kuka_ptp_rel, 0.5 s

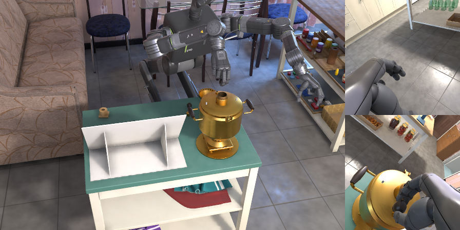R joints 130 28 -81 72 72 -97 57, 657 -177 1035, -1 0 -100, 96 -29 -1, 18, tips 14 31 124, 23 63 125, 6 64 125, -10 43 56, -22 42 51. L joints 118 32 -102 64 67 -64 93, 779 249 858, 27 -28 -92, -70 -71 0, 72, tips 15 -3 124, 24 -90 125, 6 -90 126, -10 -40 66, -21 -39 59. Torso joints 115. Base. Camera 1793 -1008 1975, -69 36 -63, 46 89 0

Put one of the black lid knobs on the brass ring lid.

R: PTP_REL {A1 -3.08, A2 -11.89, A3 -0.31, A4 -21.32, A5 -3.31, A6 7.53, A7 -9.51}
R: GRIP(2.7)
L: PTP_REL {A1 0.03, A2 0.12, A3 -0.02, A4 0.26, A5 -0.07, A6 -0.04, A7 0.15}
L: GRIP(72.6)
